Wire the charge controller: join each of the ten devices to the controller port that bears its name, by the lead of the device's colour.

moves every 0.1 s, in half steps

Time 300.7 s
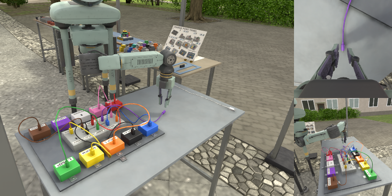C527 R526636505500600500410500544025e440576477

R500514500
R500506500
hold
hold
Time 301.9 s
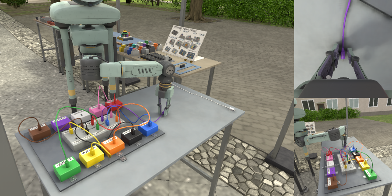C527 R526649504500600500411500545025e440581476

R500506500500500500485
hold
hold
hold
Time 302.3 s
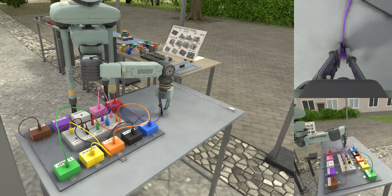C527 R526650504500600500411500545012e441582476

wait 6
R500502500
hold
hold
R499486502500508500500
R499464502501520498500
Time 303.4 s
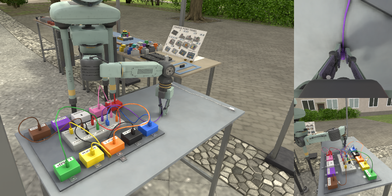C527 R526649504500600500412500547012e440581476

R499428502503538499500
R496402502503552499500
R495384501502562497500
R491386499502568497500e484458512
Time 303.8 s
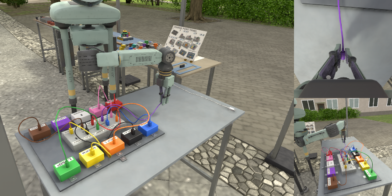C527 R525630505502600501433501575012e437571478

R481400489503574499500e479470509
R467428476501578503500e468470507
R454460464499578506500e462490499
R444484454499578509500e454496496
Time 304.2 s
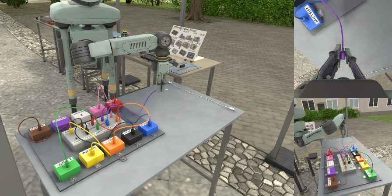C527 R519613501502600500485500599012e431565479

R440500449502578513500e453488501
R439506446503578515500
R441512447505576519500
R443520446510574522500
